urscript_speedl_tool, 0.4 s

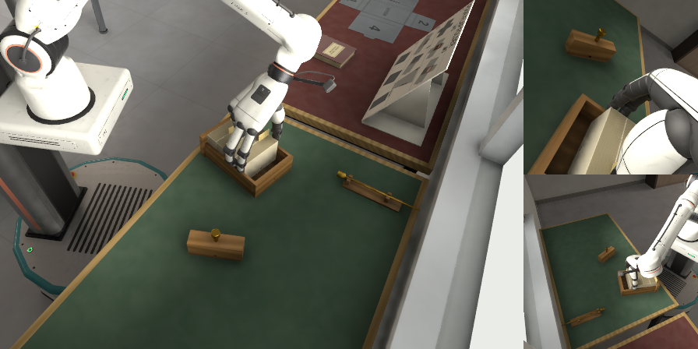R 35 726 649, -1 100 1, -70 0 -72, 120, tips 22 -4 177, 34 137 178, 9 137 178, -15 61 79, -31 60 72. Base. Camera 1567, 5 79 61, 100 -7 0

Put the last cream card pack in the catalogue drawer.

speedl(in_tool([-0.001, 0.000, -0.029, 0.00, 0.00, 0.00]), a=5)
rq_move(18)
set_thumb([-0.001, -0.021, -0.002])
set_index([0.000, 0.014, 0.000])
set_middle([0.001, 0.018, 0.000])
set_ring([0.000, -0.002, 0.003])
set_little([0.000, 0.000, 0.000])
set_base([0.000, 0.000, 0.000])
